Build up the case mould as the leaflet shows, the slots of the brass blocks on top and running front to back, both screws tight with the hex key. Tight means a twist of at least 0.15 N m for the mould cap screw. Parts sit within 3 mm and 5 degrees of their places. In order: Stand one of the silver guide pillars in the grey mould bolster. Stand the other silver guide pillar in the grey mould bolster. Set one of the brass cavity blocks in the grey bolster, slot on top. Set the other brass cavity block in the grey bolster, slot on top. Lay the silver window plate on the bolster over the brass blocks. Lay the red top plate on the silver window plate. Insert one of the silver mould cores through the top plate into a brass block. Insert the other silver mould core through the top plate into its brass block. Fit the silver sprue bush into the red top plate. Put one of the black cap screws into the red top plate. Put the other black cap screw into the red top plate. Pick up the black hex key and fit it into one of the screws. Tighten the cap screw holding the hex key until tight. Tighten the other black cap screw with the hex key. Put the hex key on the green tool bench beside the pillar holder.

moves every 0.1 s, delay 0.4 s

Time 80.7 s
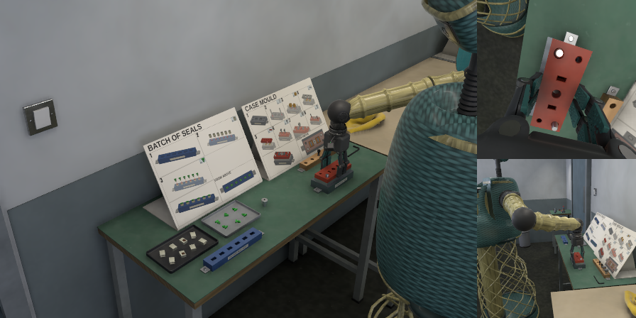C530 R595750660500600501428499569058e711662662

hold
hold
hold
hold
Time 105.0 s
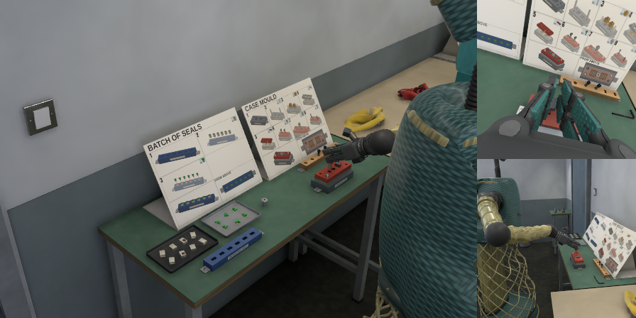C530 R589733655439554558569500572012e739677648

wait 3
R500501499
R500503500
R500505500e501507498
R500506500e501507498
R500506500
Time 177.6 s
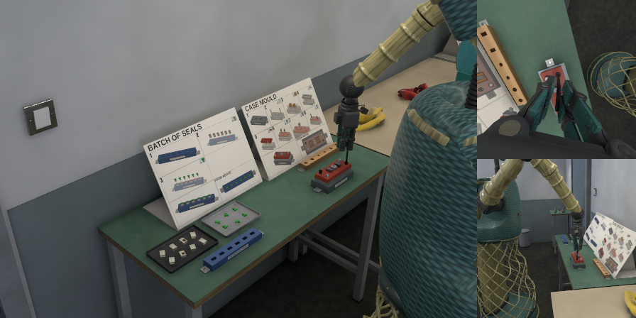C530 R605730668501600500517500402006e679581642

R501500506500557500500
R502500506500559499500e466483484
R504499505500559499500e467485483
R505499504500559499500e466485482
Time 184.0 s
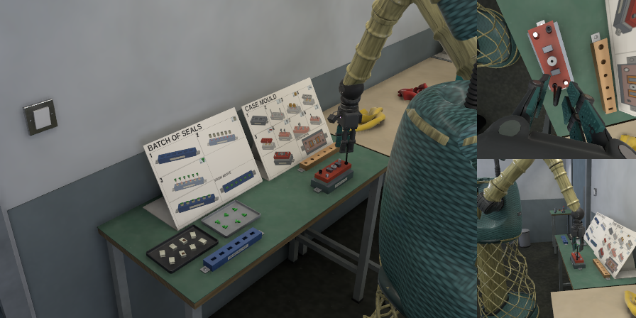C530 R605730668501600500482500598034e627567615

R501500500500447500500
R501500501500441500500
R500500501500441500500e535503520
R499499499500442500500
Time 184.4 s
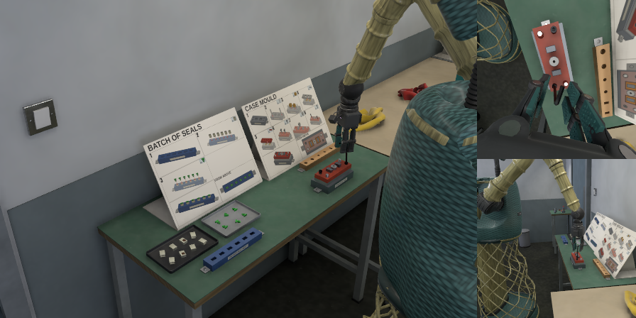C530 R605730667501600499466501594039e628567616

R500499499500442500500
R500499500500441500500
R500500500500441500500e540511522
R500500500500442501500
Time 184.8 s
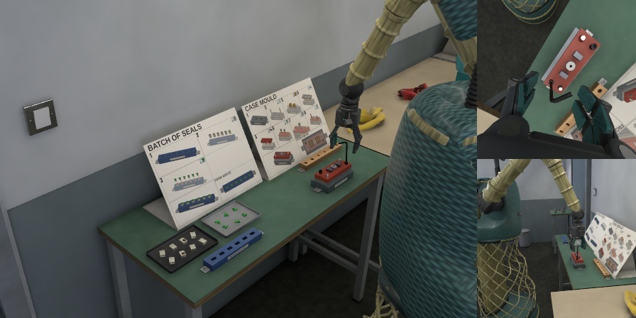C530 R605730668501600499406501534072e642567623

R500501500500442500488
R500500500500441500500
R499499500500442500460
R500500499500442500500e538523519
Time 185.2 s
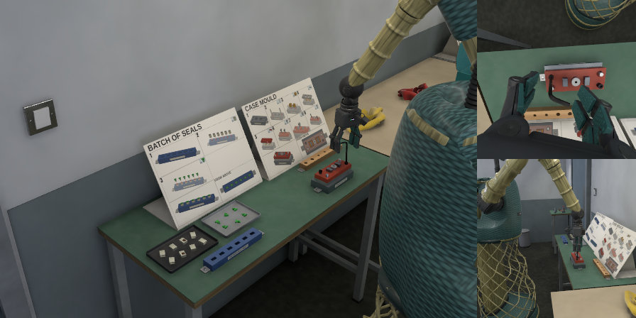C530 R605730668501600500415501447072e657570631

R500500500500454500500
R501500500499478500500
hold
hold
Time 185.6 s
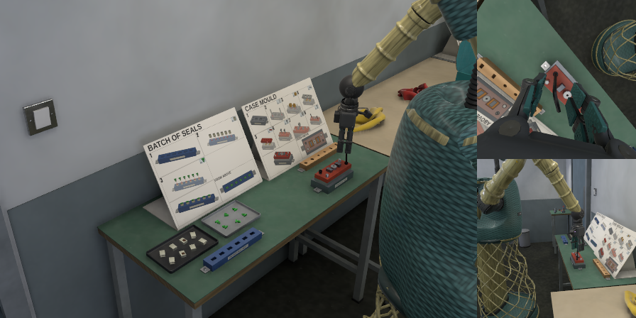C530 R605730668501600500488500401036e673577639

R499500499
hold
hold
R500500500
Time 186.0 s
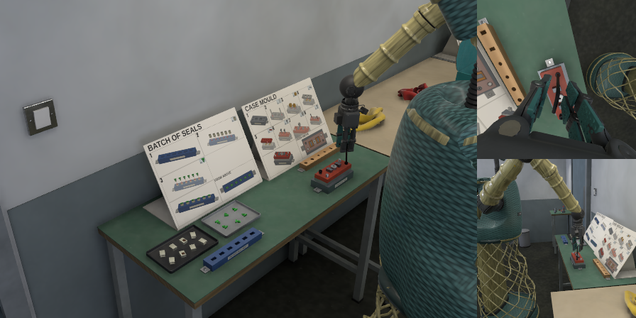C530 R605730668501600499519499402030e681583643

hold
hold
hold
hold
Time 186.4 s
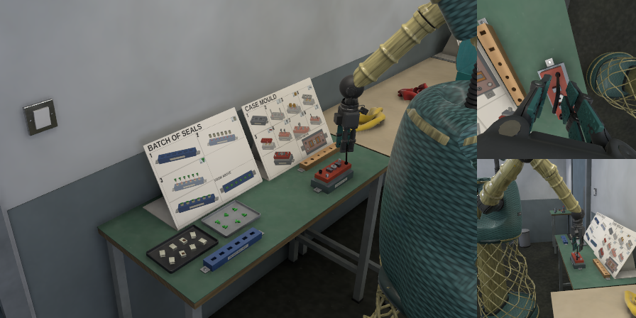C530 R605730668501600499518499402030e681583643

hold
R500500499501500500470
hold
R499500500500500500500
hold
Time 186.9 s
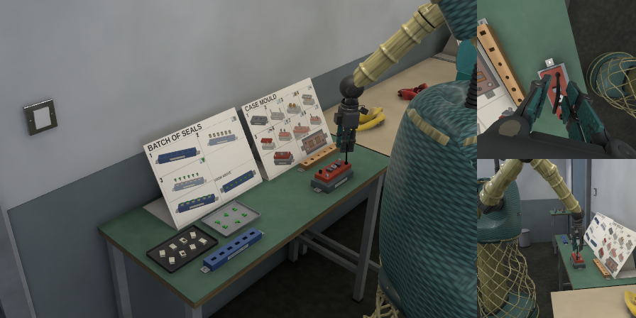C530 R605730668501600499518499402030e681583643

hold
hold
R500499500500507500500
R500499503500530500500
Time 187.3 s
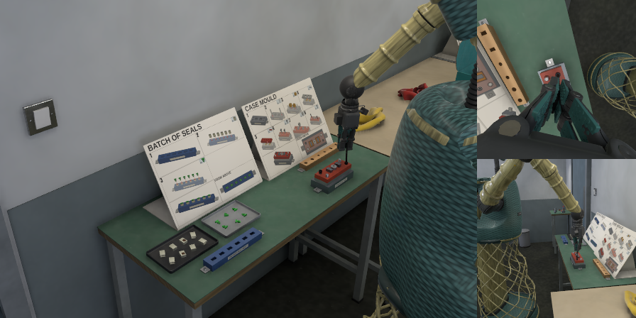C530 R605730668501600500518500402005e681583643

R500499506500550500500
R501500506500557499500e468483485
R502500506501558499500e467483484
R504500505501559499500
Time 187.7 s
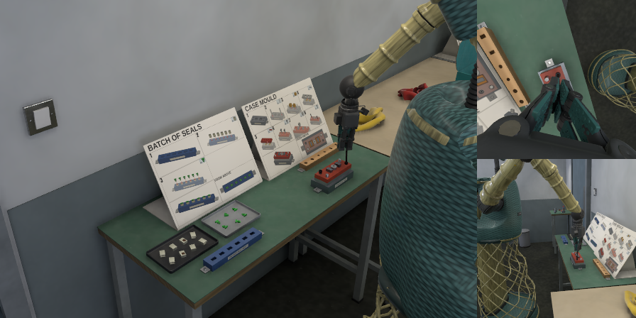C530 R605730668500600500508500400005e680582643

R506500504500559499500
R506500502500558499500
R507500501500558499500
R507500499500559499500e468491482
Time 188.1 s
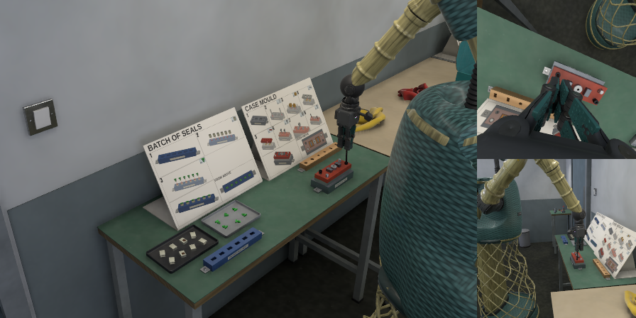C530 R607730671500600500429500429005e668575637

R507500498500559499500
R506500496500558499500
R505500495500558499500
R504500494500558499500
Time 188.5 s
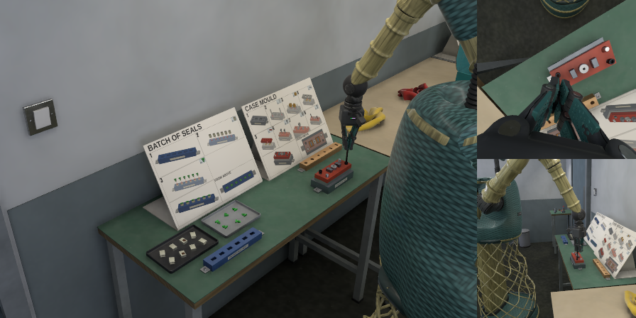C530 R610730672500600499401500511005e654570630

R503500494500551499528e471498483
R502500496500529499500
R501500499500509499500
hold
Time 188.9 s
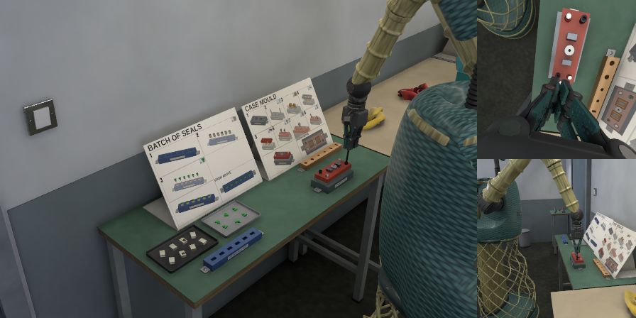C530 R612730670500600499446500584005e641567622

R500500500500492499538
R500499499500470500500
R500499499500450500500
R501500500500442500500
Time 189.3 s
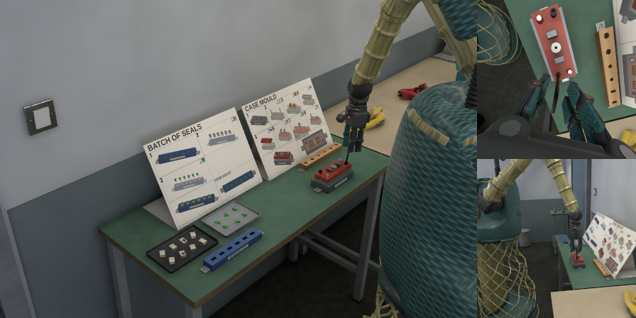C530 R613730669500600500481500598034e633566618

R500500500499441500500e535503519
R499500500499441500500
R500500500500441500500e536506518
R500500499500441500500
